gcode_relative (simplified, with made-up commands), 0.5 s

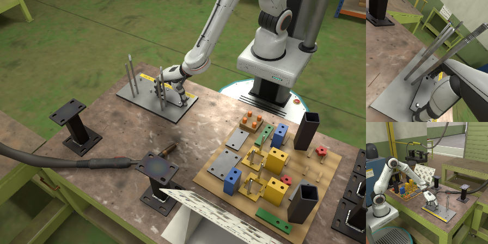R 521 -268 34, -4 -2 -100, 2 -100 2, 123, tips 22 -7 177, 33 138 178, 9 138 178, -15 61 79, -31 60 72. Base. Camera 1273 365 981, -52 -40 -76, -56 83 -5

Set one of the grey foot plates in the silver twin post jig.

G91 G1 X-0.7 Y0.6 Z-1.6 A0.0 B0.0 C0.0 S123.3
M100 (thumb) 1.5 -43.4 -1.1
M100 (index) 1.2 21.2 -2.0
M100 (middle) 0.9 20.8 1.0
